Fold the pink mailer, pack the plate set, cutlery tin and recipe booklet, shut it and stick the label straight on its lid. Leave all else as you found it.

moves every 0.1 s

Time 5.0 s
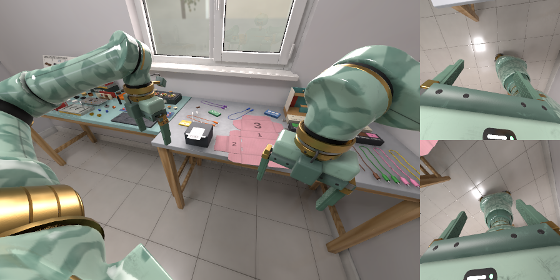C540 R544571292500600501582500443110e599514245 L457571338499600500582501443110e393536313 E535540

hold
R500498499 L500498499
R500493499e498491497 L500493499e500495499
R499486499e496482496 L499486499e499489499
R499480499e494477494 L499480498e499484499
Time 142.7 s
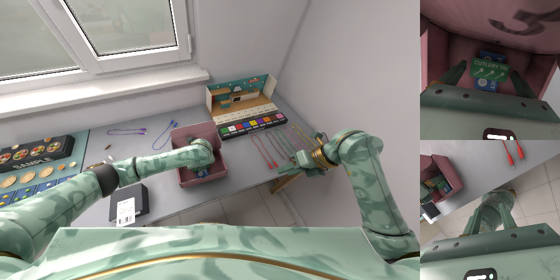C554 R571624302463592508593537501040e606602233 L488655323493597525596500529099e426595283 E500554

L501462486
L499463478
L492467469e486496499
L483474463
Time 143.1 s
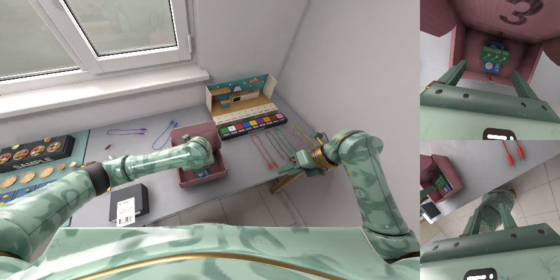C554 R571624302462592508593538501040e605602233 L487641312493597525596499529099e422594283 E500554

L471483468
L461490477499501501500
L452496486
L447499492
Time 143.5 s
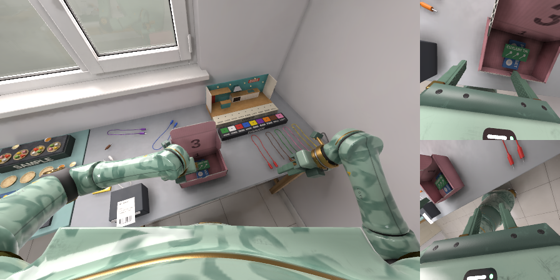C554 R571624302462592508593538501040e606602233 L470637304493597525596500528099e406591277 E500554

L444500495500501500500
L444500495
L444499495
L445499495500501501500
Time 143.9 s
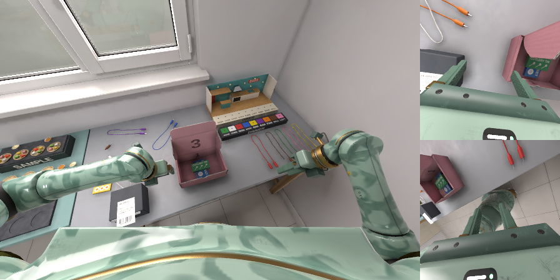C554 R571624302462592508593538501040e606602233 L449637302494597525596499527099e385581265 E500554

L445500495
L445500495
L445500495
L445500495500501500500
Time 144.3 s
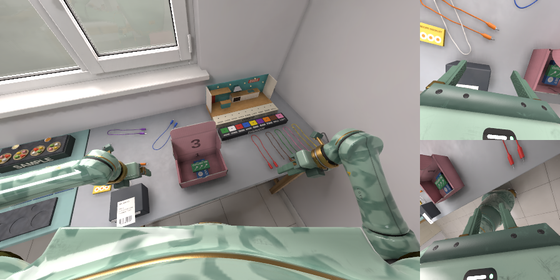C554 R571624302462592508593538501040e606602233 L423637299493597525597500526099e370565251 E500554

L445499496501501500500
L445499496501501500503
L445499495
L445499495
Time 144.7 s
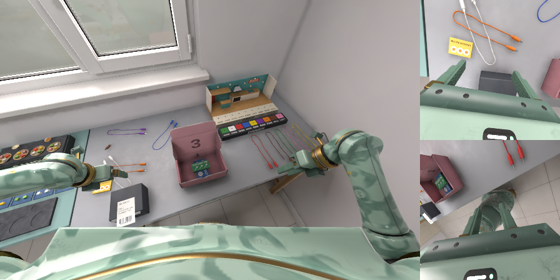C554 R571624302463592508593538501040e606602233 L400637297494597525597500524102e364546240 E500554

L446500495500501500500
L449502496
L458510498
L470519500
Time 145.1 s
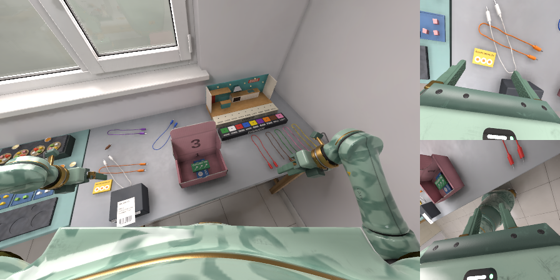C554 R571624302463592508593537501040e606602233 L382638296494597525597500523102e363536235 E500554

L484530502
L494534503
L500524503
hold
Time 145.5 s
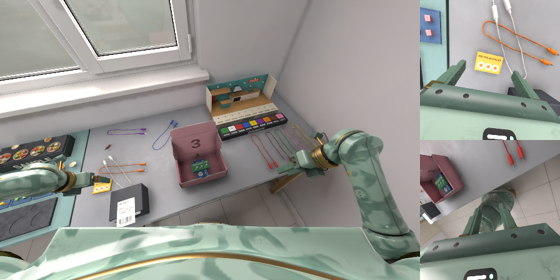C554 R571624302463592508593537501040e606602233 L378650297494597525597500523102e363544237 E500554

hold
hold
hold
hold
L499513501500501500497
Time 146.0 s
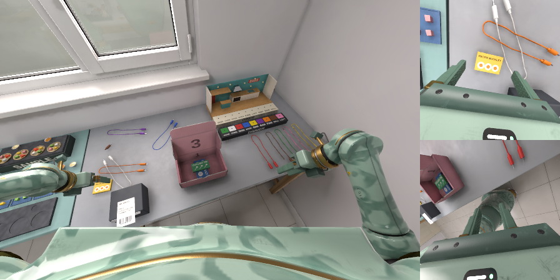C554 R571624302463592508593537501040e606602233 L378650297494597525597500523102e363544237 E500554

L497526502500501500496
L498530504500501500496
L498525504501500500496
L499518503501500500496
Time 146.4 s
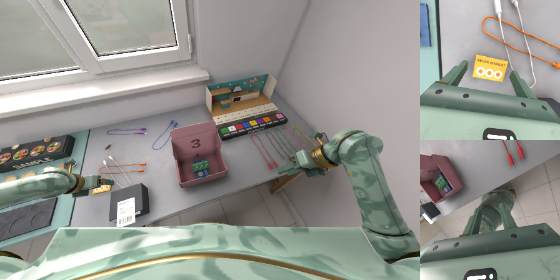C554 R571624302463592508593537501040e606602233 L377660298495597525598500522094e365553240 E500554

L500511502500500500496
L500504501500500500497
L500503501500500500496
L501502501500500499496
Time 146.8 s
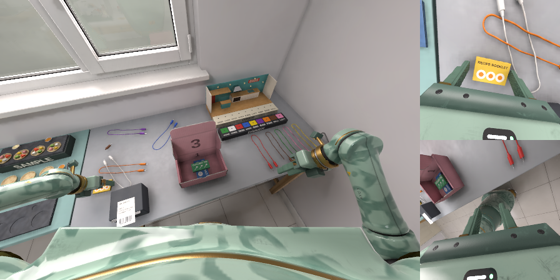C554 R571624302463592508593537501040e605602233 L376664299493597525598501522086e365555241 E500554

L502502501500500499496
hold
L503502501501501498496
hold
